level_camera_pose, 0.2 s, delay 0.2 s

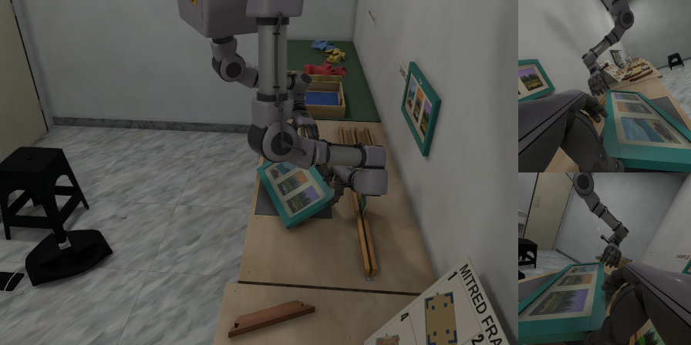R 221 745 1104, -28 90 34, -7 -38 92, 73, tips 16 1 124, 24 89 125, 5 90 125, -15 90 122, -37 89 109. L 147 745 1376, -7 90 -44, -40 38 83, 72, tips 15 -2 124, 24 -90 125, 5 -89 125, -15 -89 122, -37 -89 109. Base. Camera 849, 0 53 85, 100 0 0
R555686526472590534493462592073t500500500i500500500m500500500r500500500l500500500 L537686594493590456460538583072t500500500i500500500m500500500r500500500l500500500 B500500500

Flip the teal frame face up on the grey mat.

R559700529489591540486458590057t503529499i500500501m500499500l499501500 L542700594511591459467542585058t502473499i500501500
